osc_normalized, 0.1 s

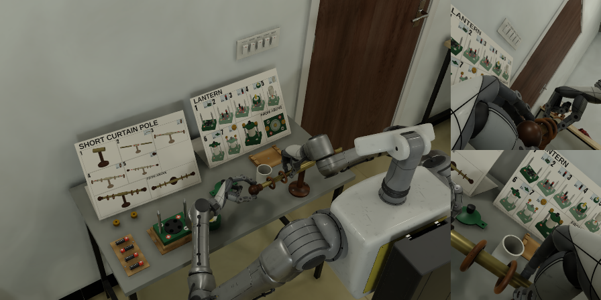R 537 -40 135, 0 0 -100, 100 10 0, 4, tips 16 36 134, 17 64 135, 7 49 67, -11 46 60. L 522 123 131, -31 -93 -20, -88 36 -30, 33, tips 14 -25 134, 26 -74 135, 7 -76 135, -11 -45 62. Base. Camera -489 763 1441, 65 -34 -68, -45 -89 1

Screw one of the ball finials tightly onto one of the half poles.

[0.000, 0.000, 0.000, 0.000, 0.000, 0.000, 1.00, 0.000, 0.000, 0.000, 0.000, 0.000, 0.000, 0.000, 0.000, 0.000, 0.000, 0.000, 0.000, -0.008, -0.005, -0.003, 0.032, -0.353, 0.008, 0.65, -0.006, 0.003, 0.000, 0.000, 0.000, 0.000, 0.000, 0.000, 0.000, 0.000, 0.000, 0.000, 0.000, 0.000, 0.000]
